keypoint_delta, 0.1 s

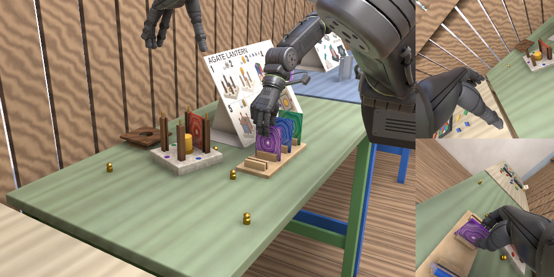R 162 406 1095, 2 100 3, -56 4 -83, 20, tips 12 23 105, 20 56 105, 5 56 106, -8 34 56, -18 33 50. L -51 117 760, 0 100 0, 84 0 -54, 81, tips 13 10 103, 18 -89 104, 3 -90 105, -11 -90 102, -24 -88 86. Base. Camera 502, 0 36 93, 100 1 0

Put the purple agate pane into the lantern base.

R500500500497500496503500504t501505500i500497500m500497500r500500500l500500500 L500500500
